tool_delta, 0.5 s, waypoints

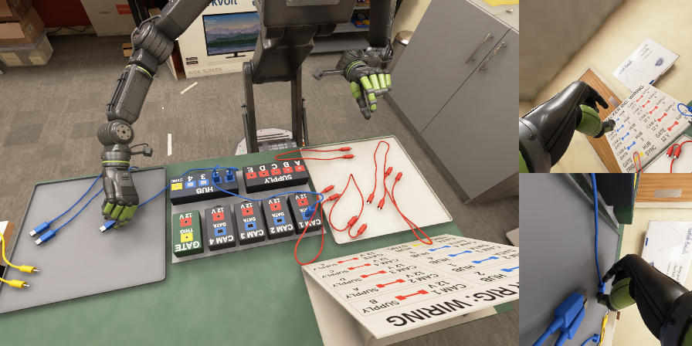R -352 608 256, -49 65 -58, 76 -1 -65, 12, tips 15 27 124, 15 66 125, 7 43 74, -10 41 66, -22 39 59. L 289 393 462, 15 40 -91, 16 89 42, 14, tips 15 -27 125, 15 -68 126, 6 -44 74, -10 -40 66, -22 -39 59. Base. Camera 625, 4 82 56, 100 -5 0

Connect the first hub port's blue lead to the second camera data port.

R503499502500500500499t500499500i500500500m500500500r500500500l500500500 L500500500500500500501t500500500i501501500m500500499r500499500l500500499 B500500500
